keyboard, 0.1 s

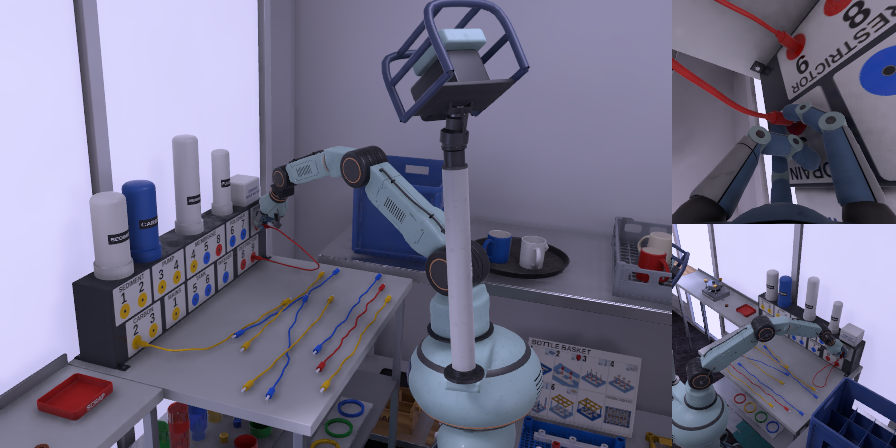R -225 746 2132, -36 81 47, -88 -46 11, 19, tips 0 28 102, 12 0 145, -12 -1 144. Base. Camera 889, 1 33 94, 100 -2 0

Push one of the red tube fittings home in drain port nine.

> a2 w1 k1 x14
